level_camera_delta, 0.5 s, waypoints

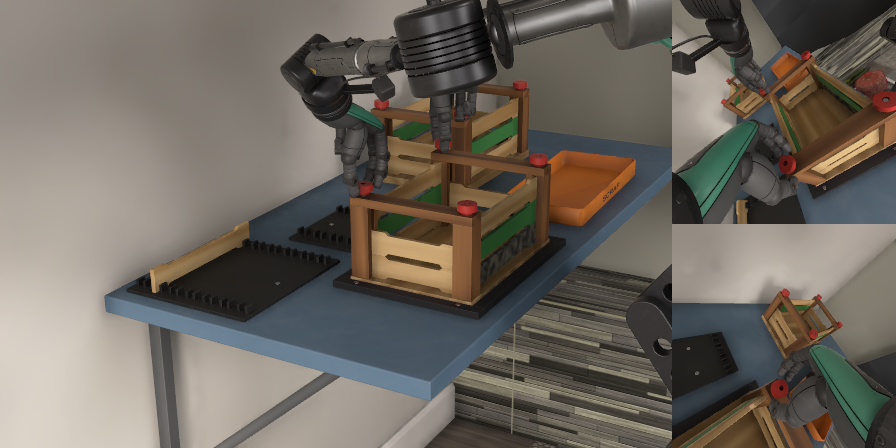R 159 508 1750, 0 100 0, 1 0 100, 36, tips 15 21 124, 24 72 125, 6 73 126, -10 40 66, -21 39 59. L 25 508 1538, 0 100 0, -53 0 -85, 36, tips 15 -21 124, 24 -72 126, 6 -72 125, -10 -40 66, -21 -40 59. Base. Camera 667, -1 35 94, 100 3 0

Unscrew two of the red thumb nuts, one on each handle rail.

R500501499500593499501t500500500r500500499l500500500 L500500501501593500501t500500500m500500500r500500499l500500500 B500500500
